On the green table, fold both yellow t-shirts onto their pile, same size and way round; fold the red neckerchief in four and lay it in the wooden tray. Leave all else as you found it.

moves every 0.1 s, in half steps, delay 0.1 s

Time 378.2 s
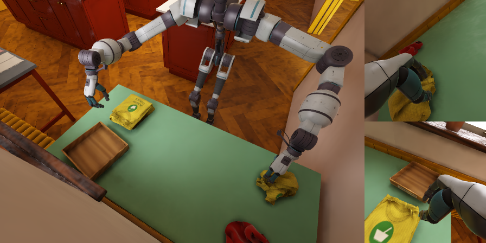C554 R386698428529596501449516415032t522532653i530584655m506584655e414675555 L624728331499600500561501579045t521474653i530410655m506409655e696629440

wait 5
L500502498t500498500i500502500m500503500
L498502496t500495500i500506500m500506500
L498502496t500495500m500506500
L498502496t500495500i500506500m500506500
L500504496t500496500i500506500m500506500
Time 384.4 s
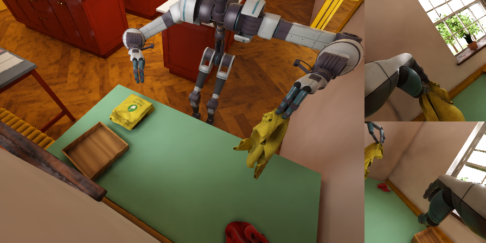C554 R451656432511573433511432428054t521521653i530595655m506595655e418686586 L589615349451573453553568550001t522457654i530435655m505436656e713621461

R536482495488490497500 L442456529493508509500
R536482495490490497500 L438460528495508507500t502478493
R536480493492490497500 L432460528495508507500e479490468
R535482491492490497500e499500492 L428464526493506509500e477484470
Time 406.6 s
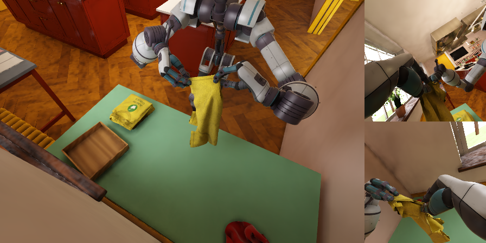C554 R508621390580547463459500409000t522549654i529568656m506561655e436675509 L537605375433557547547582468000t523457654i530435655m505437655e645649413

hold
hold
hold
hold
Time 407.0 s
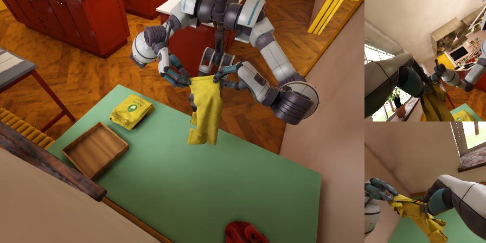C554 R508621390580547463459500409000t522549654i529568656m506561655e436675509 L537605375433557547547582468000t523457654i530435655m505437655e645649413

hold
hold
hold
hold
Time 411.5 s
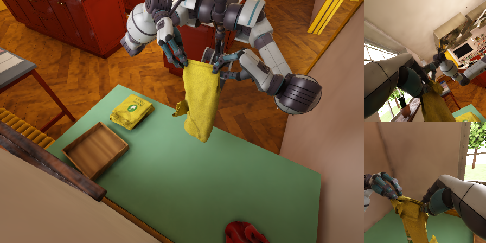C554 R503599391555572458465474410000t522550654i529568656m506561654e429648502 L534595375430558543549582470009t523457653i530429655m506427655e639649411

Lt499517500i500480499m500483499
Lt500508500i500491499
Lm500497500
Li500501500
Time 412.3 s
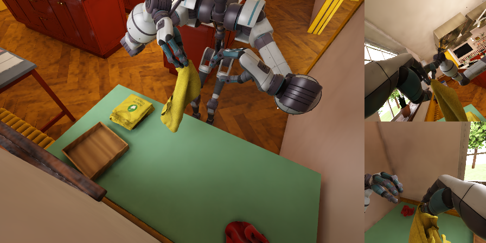C554 R503599391555572458465474410000t522550654i529568656m506561654e429648502 L534595375430558542549582470042t521473653i530411654m506411655e639649411

hold
hold
hold
hold
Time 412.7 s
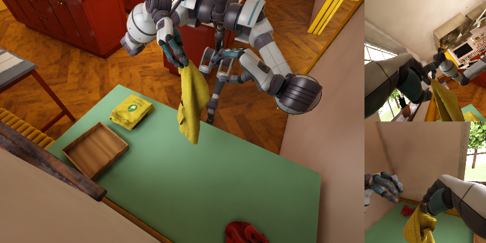C554 R503599391555572458465474410000t522550654i529568656m506561654e429648502 L534595375430558542549582470042t521473653i530411654m506411655e639649411

hold
hold
R496490500498502504500 L510504497500498500500
R494480503495504512500 L523510492500494500500
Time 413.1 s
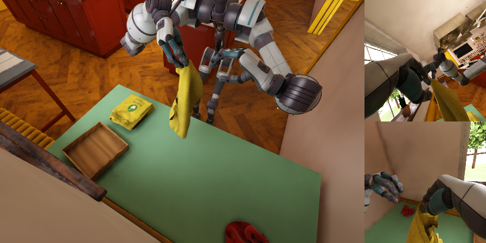C554 R503598391555572457465474410000t522550654i529568656m506561654e429647502 L535595375430558542549582470042t521473653i530411654m506411655e640650411

R490466505490506521500 L541518486500492500500
R493462509488506525500 L553524485500488500500
R489464509488506523500e487462507 L557532485500482500500
R489470507488506519500e487470509 L557536487500476498500
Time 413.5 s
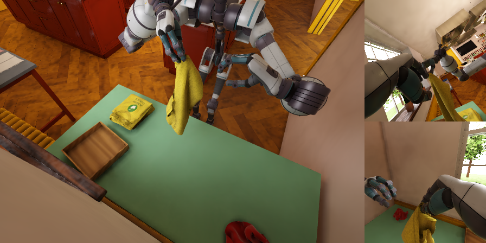C554 R500592392542576450466462414000t522550654i529568656m506561654e427640502 L544600372427558536552582474042t521473653i530411654m506411655e649653415

R486476505489504515500 L557544489500474496500
R488478505489504513500 L560548493500474496500e597516550
R488478505489504513500 L558554495500474496500e599514556
R492480505489504515500 L558556497498474498500e598510560
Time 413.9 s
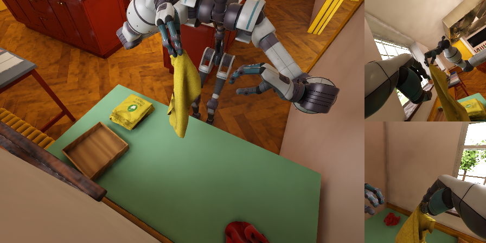C554 R497587392532576443468452418000t522550654i529568656m506561654e425637504 L555609369423560522558580484042t521473653i530411654m506411655e668656425

R495482507489502515500 L552562501498476498500e592510562
R495482507489502515500 L547560506500476496500
R494488505491504513500 L537562511500476496500
R496488502493504511500 L531560513500478496500
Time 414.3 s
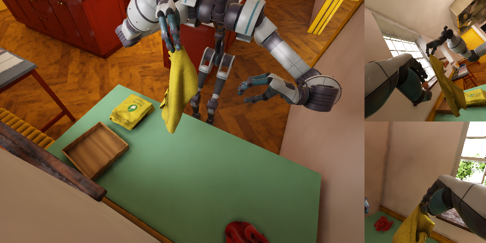C554 R496584393524574437472444422000t522550654i529568656m506561654e424635505 L565621369422561508561579494042t521473653i530411654m506411655e686657438

R498488502493504509500 L527560516500480498500
R498490502493504509500 L528558518500482498500e568482562
R498492502495504507500 L524556520500486498500e565468559
R498492504497502506500 L522550520500488498500
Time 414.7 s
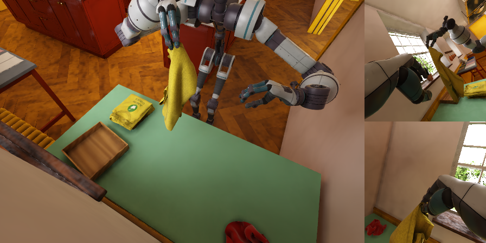C554 R495582393518572433473438426000t522550654i529568656m506561654e424634505 L571633372422563498562578502042t521473653i530411654m506411655e700654450

R498494504496502504500 L518550521500488498500e538498547
R498494502494502505500 L516550521500488498500e526524546
R500496500494504505500 L516550521502488498500e516546545
R500496500497504506500 L516548521502488498500e510556545
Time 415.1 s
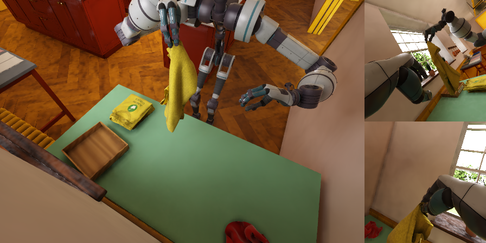C554 R494580394514571431474435429000t522550654i529568656m506561654e423633506 L574643376423563491563577508042t521473653i530411654m506411655e706657459

R502498500497502506500 L516544519500488498500e506556542
L511532515500492498500e507534532
L505516510
L500504504
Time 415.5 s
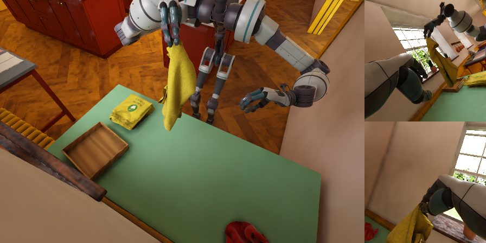C554 R495580394512570429475433430000t522550654i529568656m506561654e423633505 L577650379424564487563577512042t521473653i530411654m506411655e707665466

hold
hold
hold
hold
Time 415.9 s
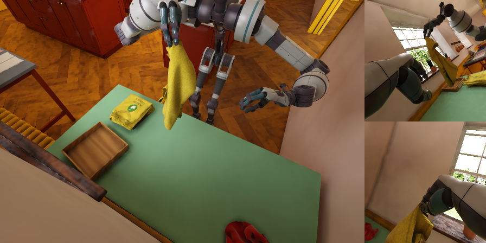C554 R495580394512570430475433430000t522550654i529568656m506561654e423633505 L577650379425564487563577512042t521473653i530411654m506411655e707665466

hold
hold
hold
hold
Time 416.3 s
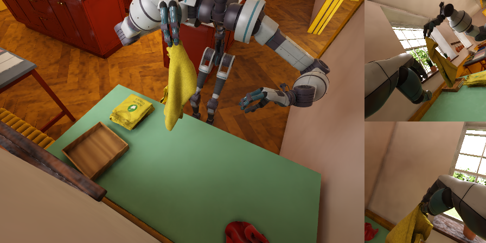C554 R495580394512570430475433430000t522550654i529568656m506561654e423633505 L577650379425564487563577512042t521473653i530411654m506411655e707665466

hold
hold
hold
hold
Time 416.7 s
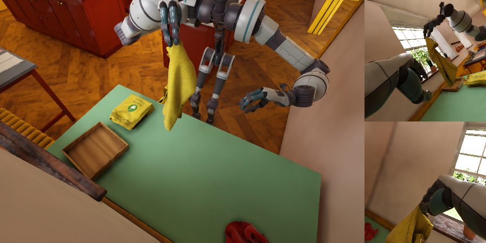C554 R495580394512570430475433430000t522550654i529568656m506561654e423633505 L577650379425564487563577512042t521473653i530411654m506411655e707665466

hold
hold
hold
hold
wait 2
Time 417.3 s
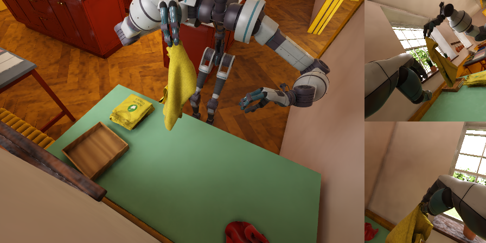C554 R495580394512570430475433430000t522550654i529568656m506561654e423633505 L577650379425564487563577512042t521473653i530411654m506411655e707665466

hold
hold
L491502507502496504500t500502500i500497500m500498499
L481504516507492509500t500505500i500494500m500494499
L470506527511488515500t500509500i500491500m500491500
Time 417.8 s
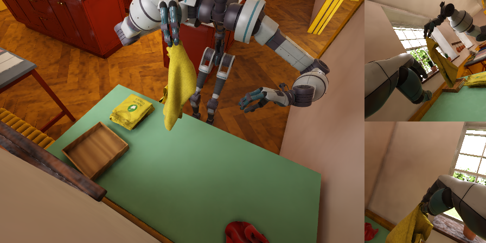C554 R495580394512570430475433430000t522550654i529568656m506561654e423633505 L575650380423563486561578515046t521475653i530409654m506409654e707666467

L465506535516486517500t500509500i500491500m500491500
L461506538518484519500e508514527
L459506538518482521500e510510525
L459508538516482523500e508508521
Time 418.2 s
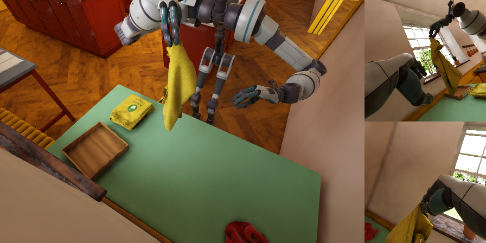C554 R495580394512570429475433430000t522550654i529568656m506561654e423633506 L567651387418554484549582530063t521483653i530400654m506400654e709669472

L459510538516482521500e505508516
L461506534516484521500e503504510
L461506534516484521500
L461508534518484521500
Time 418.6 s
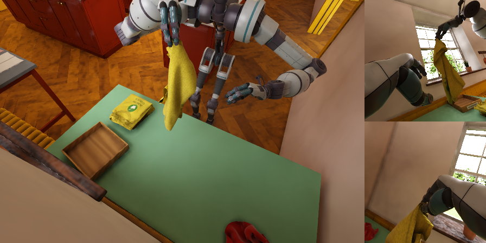C554 R495580394512570430475433430000t522550654i529568656m506561654e423633505 L559652394413544480532584544063t521484653i530400654m506400654e710669474

L461508534518482521500
L461506532516482521500
L462506529516484521500
L462506529518484521500
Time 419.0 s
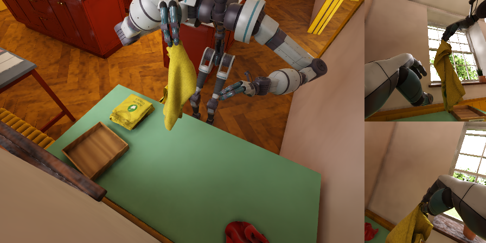C554 R495580394512570430475433430000t522550654i529568656m506561654e423633505 L551653400410534474514581557063t521484653i530400654m506400654e708670471

L464508527518482521500
L462508527516482521500e457564490
L462508525516484521500e448584497
L462506525518484521500e440590501
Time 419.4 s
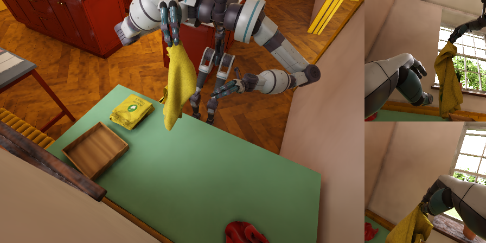C554 R495580394512570430475433430000t522550654i529568656m506561654e423633505 L543654405409525467496574567063t521484653i530400654m506400654e700681469

L464506523518484519500e432592504
L464506523518482519500e422596509
L464508523518482521500
L464506521516484521500
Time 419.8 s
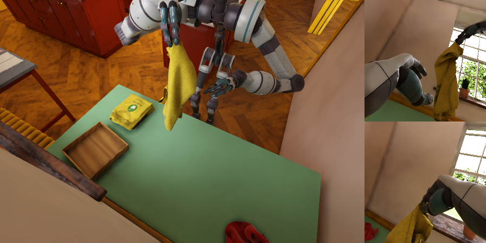C554 R495580394512570430475433430000t522550654i529568656m506561654e423633505 L536655409411517458478563574063t521484653i530400654m506400654e685701471

L464506521516484521500
L466506519518484521500
L466508521518482521500
L464506519518482519500
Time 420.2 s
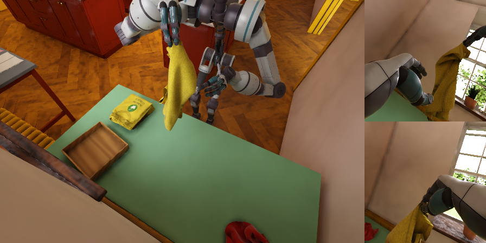C554 R495580394512570430475433430000t522550654i529568656m506561654e423633505 L529656413414510450461550577063t521484653i530400654m506400654e665719477

L464506519518482519500
L465506517518484521500
L465508517518484521500
L465506515516482521500
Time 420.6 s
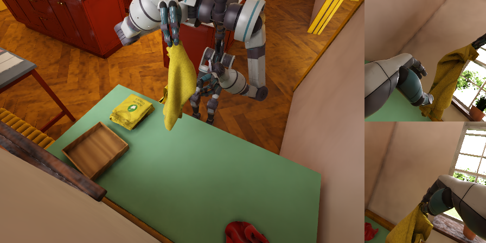C554 R495580394512570430475433430000t522550654i529568656m506561654e423633505 L523656416419505441446534577063t521484653i530400654m506400654e642732486

L465506515516482521500
L465506513518484521500
L467504513518484521500e398520529
L467504511518482519500e410508504
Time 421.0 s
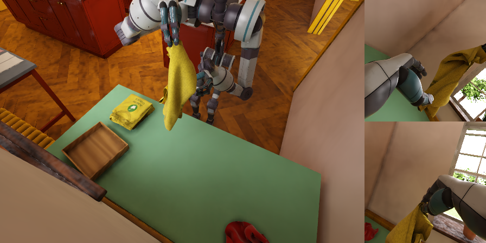C554 R495580394512570430475433430000t522550654i529568656m506561654e423633505 L516657419426501433434516573063t521484653i530400654m506400654e620739495

L469506511518482519500e421500487
L472504506514486517500e436496483
L478504506511490511500e455496488
L488500503507496505500e473496492
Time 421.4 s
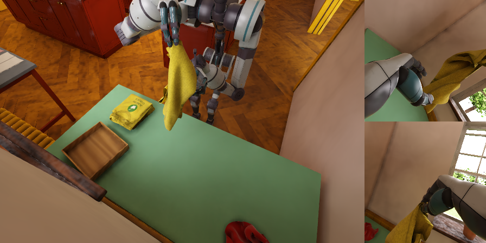C554 R494580394512570430475433430000t522550654i529568656m506561654e423633505 L511658420433500425425502567063t521484653i530400654m506400654e608738493

hold
hold
hold
hold
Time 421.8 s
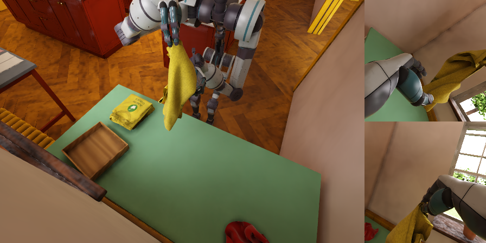C554 R495580394512570430475433430000t522550654i529568656m506561654e423633505 L510658421434501425425500566063t521484653i530400654m506400654e606738492

hold
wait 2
L492500497500498500500t500501500i500499500m500499500e495496486
L481500492500496500500t500505500i500495500m500495500e487490469
L468500483500494500500t500508500i500492500m500492500e480482450
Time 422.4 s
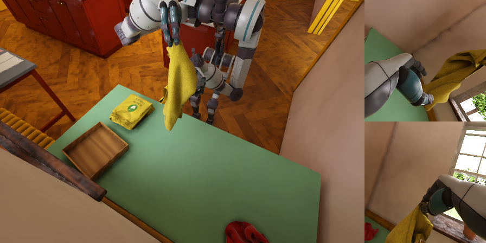C554 R495580394512570430475433430000t522550654i529568656m506561654e423633505 L509658420434501424424500566066t521485653i530399654m506399654e605737490

L460502477500494500500t500508500i500493500m500493500e474476436
L458502474500492500500e472474432
L461502471500494500500e468478451
L465498469500494500500i500499500e467484471
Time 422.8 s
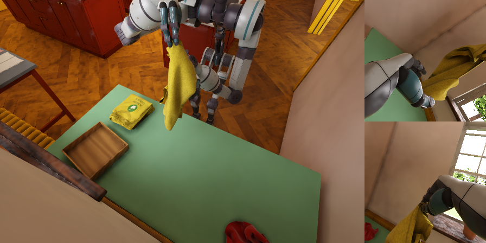C554 R495580394512570430475433430000t522550654i529568656m506561654e423633505 L501658415438500421421500562080t521492653i530392654m506392654e600732478

L469500467500496500500
L471498464
L473502462502498500500
L472498460500496500500
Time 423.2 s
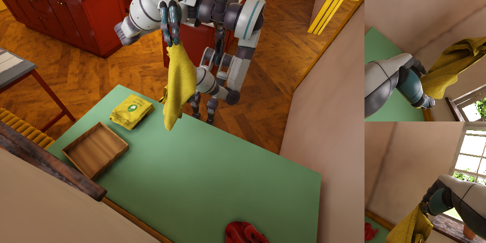C554 R495580394512570430475433430000t522550654i529568656m506561654e423633506 L495658407440500420420500560081t521493653i530391654m506392654e594730475

L475500462
L479500468500498500500e482488481
L486500477
L493498487
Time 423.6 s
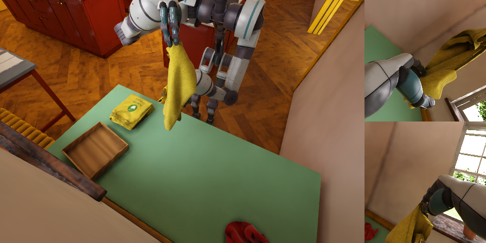C554 R494580394512570430475433430000t522550654i529568656m506561654e423633505 L491658401442500419419500558081t521493653i530391654m506392654e589728472

hold
hold
hold
hold
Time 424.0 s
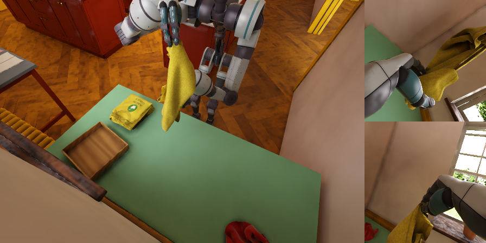C554 R495580394512570430475433430000t522550654i529568656m506561654e423633505 L490658400442500419419500558081t521493653i530391654m506392654e589728471

hold
hold
hold
Lt500496500i500503500m500502500
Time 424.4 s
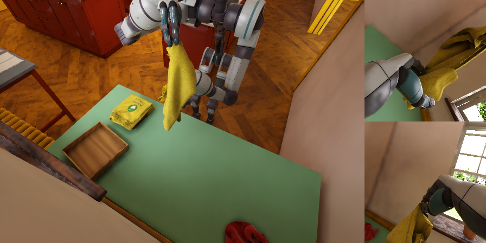C554 R495580394512570430475433430000t522550654i529568656m506561654e423633505 L491658400442500419419500558081t521493653i530391654m506392654e589728471

Lt500494500i500506500m500505500
Lt500494500
Lt500494500i500505500m500505500
Lt500495500i500505500m500505500
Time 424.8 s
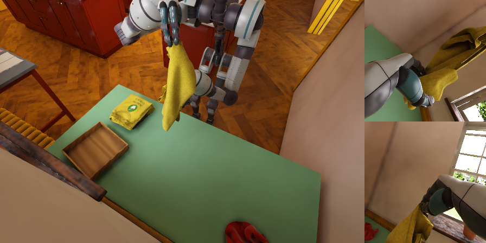C554 R495580394512570430475433430000t522550654i529568656m506561654e423633505 L491658400442500419419500558069t521487653i530397654m506397654e589728471

Lt500496500i500505500
Lt500496500i500505500m500505500
Lt500496500i500505500m500505500
Lt500496500i500505500
